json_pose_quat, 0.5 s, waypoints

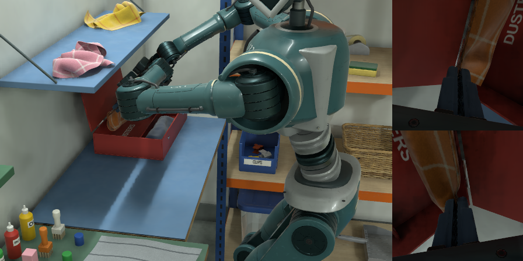R 640 -283 122, 65 -10 -75, 75 18 63, 3. L 589 -73 146, 74 -1 -67, -67 -15 -73, 3. Base. Camera -264 1272 799, 36 -83 -42, -92 -40 0
{"right": {"position": [0.640, -0.283, 0.122], "rotation": [0.297, 0.611, 0.709, 0.189], "gripper": 0.003}, "left": {"position": [0.589, -0.073, 0.146], "rotation": [0.260, -0.692, 0.597, -0.310], "gripper": 0.003}, "base": [0.000, 0.000, 0.000]}

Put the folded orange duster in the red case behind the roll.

{"right": {"position": [0.661, -0.279, 0.079], "rotation": [0.312, 0.606, 0.699, 0.216], "gripper": 0.005}, "left": {"position": [0.613, -0.068, 0.081], "rotation": [0.247, -0.698, 0.599, -0.303], "gripper": 0.005}}
